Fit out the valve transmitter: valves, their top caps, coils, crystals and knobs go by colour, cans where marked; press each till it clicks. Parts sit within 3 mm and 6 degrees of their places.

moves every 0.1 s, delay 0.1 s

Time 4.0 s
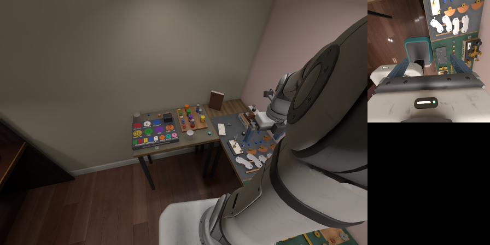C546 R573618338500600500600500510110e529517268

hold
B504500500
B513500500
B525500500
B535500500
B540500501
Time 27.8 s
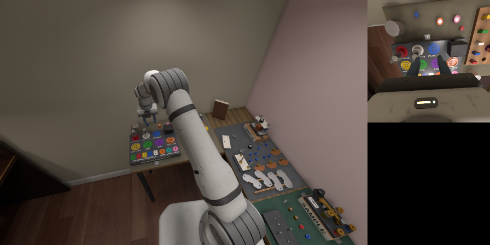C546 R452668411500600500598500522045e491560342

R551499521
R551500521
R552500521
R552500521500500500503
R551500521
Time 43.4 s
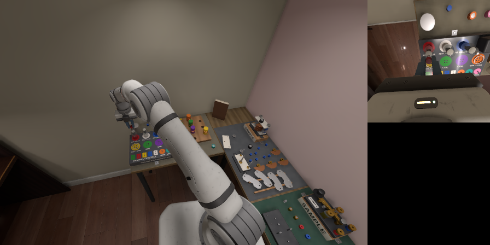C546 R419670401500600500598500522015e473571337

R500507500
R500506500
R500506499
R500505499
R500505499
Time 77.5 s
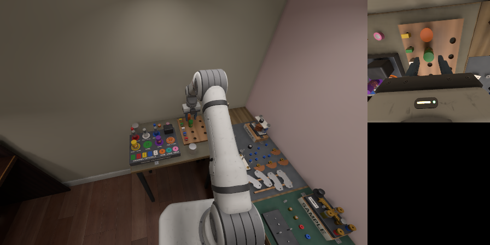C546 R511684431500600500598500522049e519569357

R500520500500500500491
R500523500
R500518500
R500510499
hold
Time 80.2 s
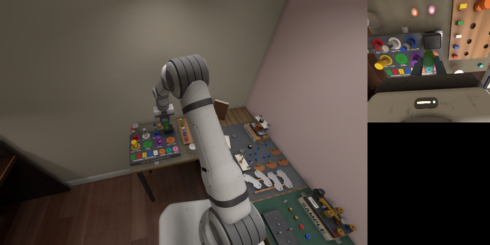C546 R465668403500600500598500522030e497551337

R457504473
R458510473
R461516475
R468524479
R476528485
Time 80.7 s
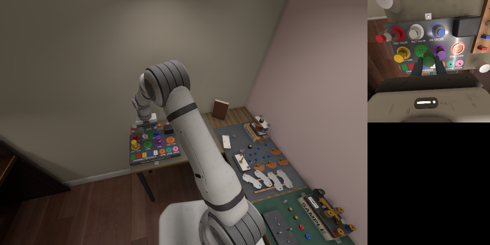C546 R446673391501600500598500522030e487553333

R487525492
R495518497
R499510499
R500503500
hold
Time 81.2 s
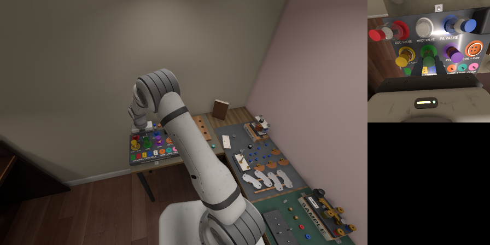C546 R440683387500600500598500522030e481559335

hold
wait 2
R500502500
R500504500
R500506500
R500505500
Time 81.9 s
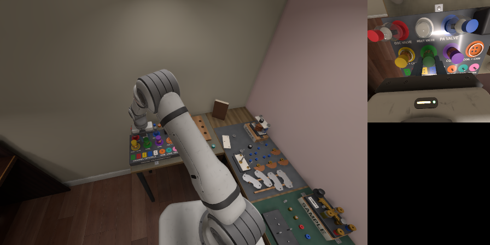C546 R440685387500600500598500522030e480560335

R500505499
R501506499
R501508499
R501510499500500500500
R501512499
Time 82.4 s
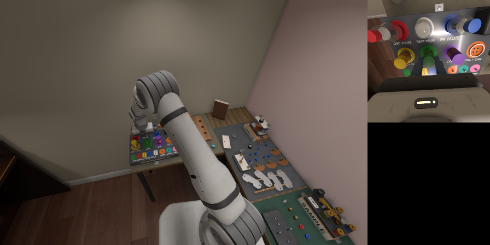C546 R440686388500600500598500522030e480561336

R501515499
R501517499
R501519499
R502520498
hold
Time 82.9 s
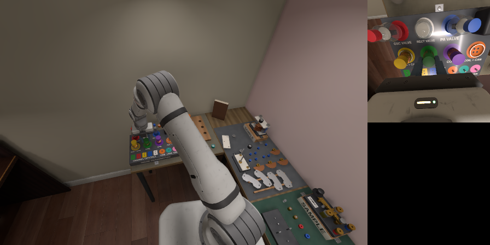C546 R440686389499600501598501522030e479561337

hold
R501510499499500499507
R500502500499500499510
R500500500
hold
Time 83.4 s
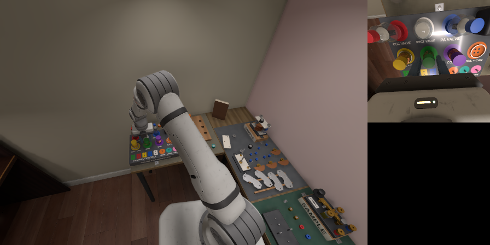C546 R441686387500600500598500522040e480561335

hold
hold
hold
hold
R500489500
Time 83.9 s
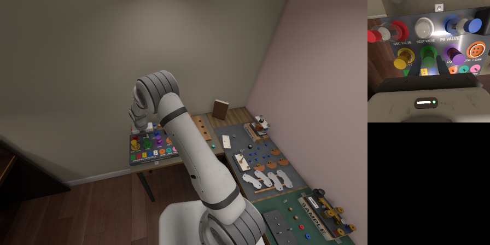C546 R440686388500600501598500522040e480561335

R501477501
R506466505
R512463510499500500503
R522468519
R530476526
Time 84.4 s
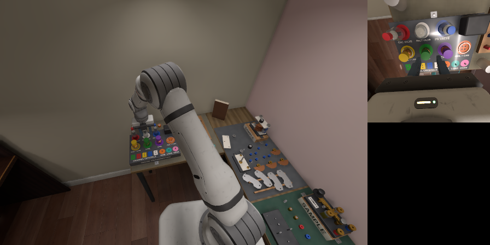C546 R446670392500600500598500522043e487552333

R535487531
R538496533
R538503534
R538507533501500500504
R538509533
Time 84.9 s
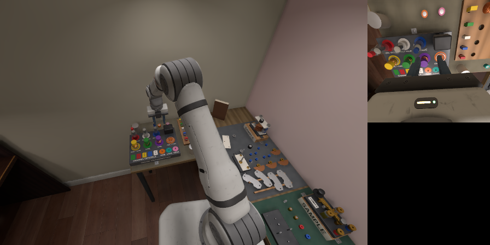C546 R465668409499600500598501522047e497555341

R538509533
R538509533500500499500
R537509533
R537509533
R538510533500500500503
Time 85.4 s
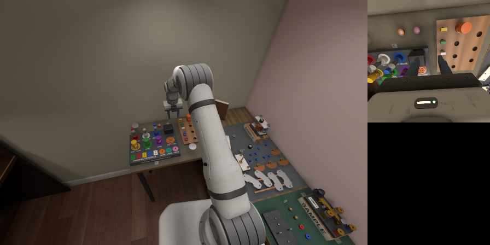C546 R486673427500600500597500522047e507564351

R537512533
R536514532
R533515529
R529516525
R520516517
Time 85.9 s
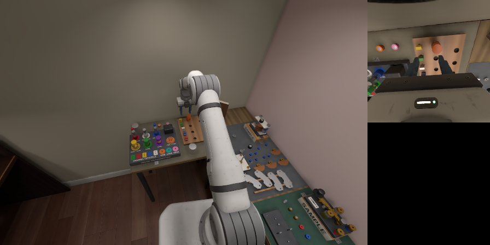C546 R504680443500600499597500522050e517579361

R510514509
R504508503
R501502501
hold
hold
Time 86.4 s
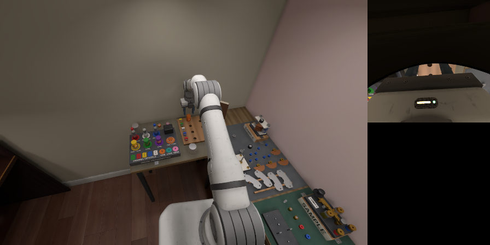C546 R507684445500600500597500522050e518583363

R499510499
R499520499500500500489
R500523499
R500519500
R500510500
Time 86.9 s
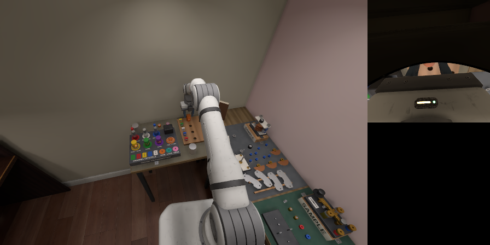C546 R507692445500600500597500522039e518588365

hold
hold
R500499499501500500480
hold
hold
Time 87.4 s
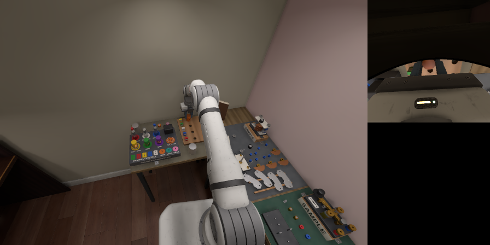C546 R507693445500600501597500522030e518588365

R500500500
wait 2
R500490500
R500479499
R496469493
R491466484
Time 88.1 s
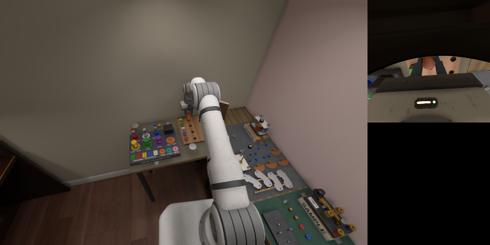C546 R507686444500600501597500522030e517582363

R484470473
R479477465
R475483460499500500500
R475487458
R475489458
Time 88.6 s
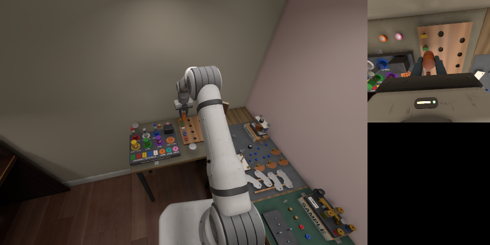C546 R495674426500600501597500522030e512562351

R475489458
R475490458
R475492458
R476499460
R478509464
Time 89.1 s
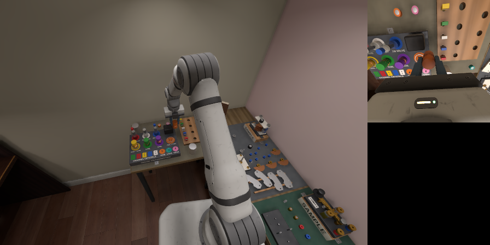C546 R482671404500600501597500522030e505549339

R483521473
R489528483
R495526492
R499518497
R500509499
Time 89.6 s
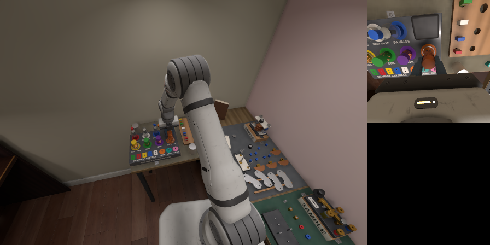C546 R476682395500600500597500522030e500553340

hold
hold
hold
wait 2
R500502501
R500504501
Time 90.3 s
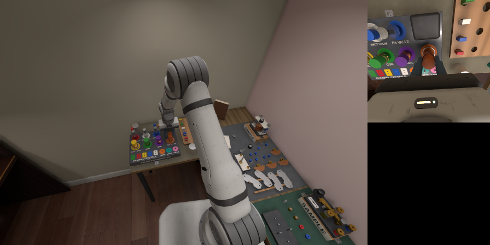C546 R476684396500600500597500522030e500553341

R500505500
R500505500
R500506500
R500506500
R500506500
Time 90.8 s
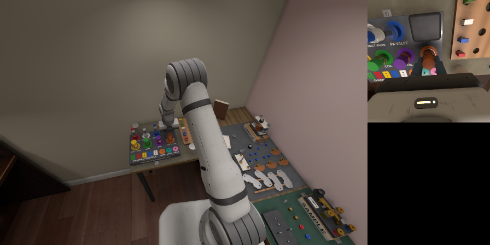C546 R476687396500600500597500522030e499555342

R500505500
R500505499
R500505499
R500508499
R500509499
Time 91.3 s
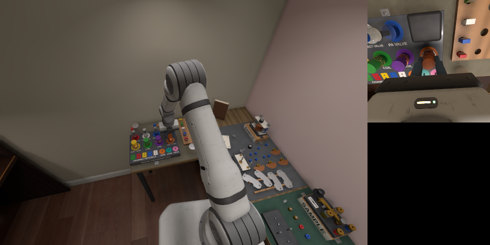C546 R476688396500600501597500522030e499556343

R500512499
R501514498
R501517498
R501519498
hold
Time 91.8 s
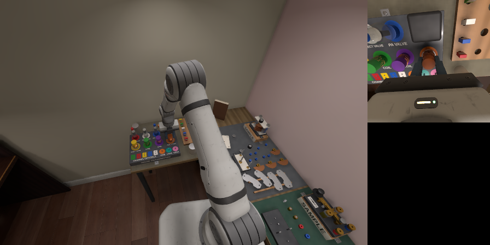C546 R476688397500600501597500522030e498557344

hold
R500510499499500500507
R500503500499500500510
R500501500
R500500500
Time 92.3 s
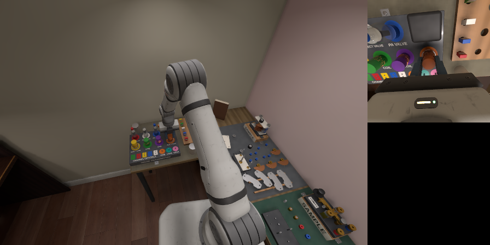C546 R476688396500600500597500522040e499556343

hold
hold
hold
R500490500
R501481500
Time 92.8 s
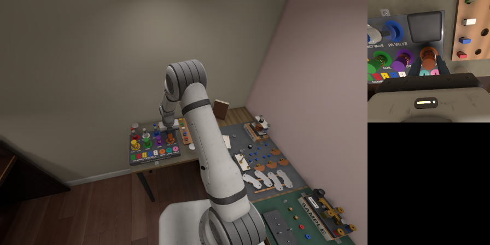C546 R476687396500600500597500522040e499555342

R504476500
R509478500
R520486503
R531496505
R539507505
